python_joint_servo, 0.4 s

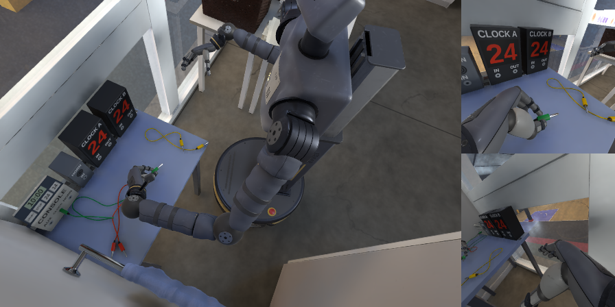R joints -16 19 23 106 79 -67 -1, 416 -269 91, 6 81 -58, 100 -7 0, 96, tips 15 -12 123, 21 106 124, 4 106 125, -13 107 122, -28 104 102. L joints 21 38 -24 74 94 -68 -25, 495 223 46, -37 -54 -76, -83 56 0, 1, tips 16 -35 124, 16 -57 126, 6 -45 63, -11 -43 56, -22 -42 51. Torso joints 634. Base. Camera 232 559 1052, -2 -42 -91, -99 -14 9
right.servo_j([-0.275, 0.329, 0.398, 1.854, 1.376, -1.163, -0.011])
right.gripper.move(0.096)
right.move_thumb(0.015, -0.012, 0.123)
right.move_index(0.021, 0.106, 0.124)
right.move_middle(0.004, 0.106, 0.125)
right.move_ring(-0.013, 0.107, 0.122)
right.move_little(-0.028, 0.104, 0.102)
left.servo_j([0.363, 0.669, -0.412, 1.300, 1.648, -1.189, -0.445])
left.gripper.move(0.001)
left.move_thumb(0.016, -0.035, 0.124)
left.move_index(0.016, -0.057, 0.126)
left.move_middle(0.006, -0.045, 0.063)
left.move_ring(-0.011, -0.043, 0.056)
left.move_little(-0.022, -0.042, 0.051)
torso.move(0.634)
base.move(0.000, 0.000, 0.000)

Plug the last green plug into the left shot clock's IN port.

left.servo_j([0.261, 0.671, -0.389, 1.479, 1.462, -0.904, -0.083])
left.gripper.move(0.000)
left.move_thumb(0.018, -0.046, 0.121)
left.move_index(0.018, -0.046, 0.122)
left.move_ring(-0.011, -0.044, 0.055)
left.move_little(-0.021, -0.042, 0.051)
